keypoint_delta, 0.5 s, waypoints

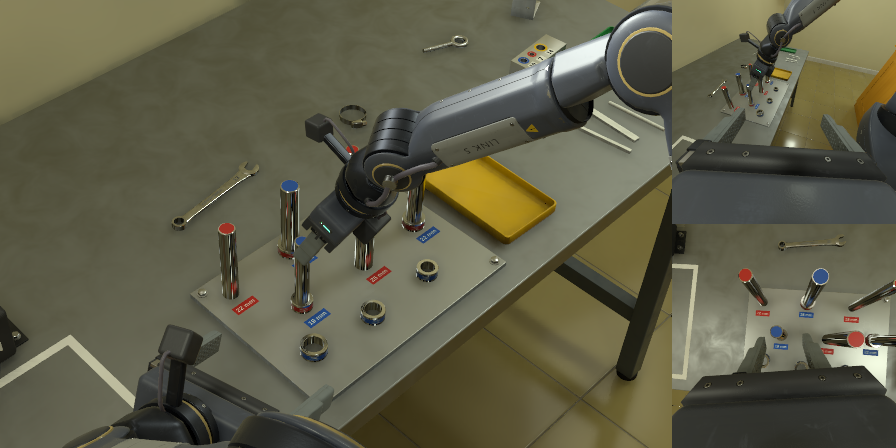R 1 973 961, -37 89 27, 59 0 80, 52. L -48 803 625, 47 40 79, 86 -1 -51, 110. Camera 1100, 1 70 71, 100 -2 0

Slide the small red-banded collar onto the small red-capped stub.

R474533507507505499509503497 L500500500500500500500500500
